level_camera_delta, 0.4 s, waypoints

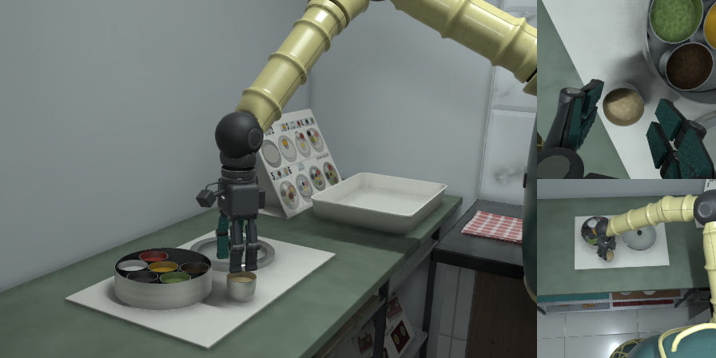R -45 405 1050, 0 100 0, -38 0 92, 63. Base. Camera 498, 1 23 97, 100 -4 0

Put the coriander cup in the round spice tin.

R501529499500501499504 B500500500
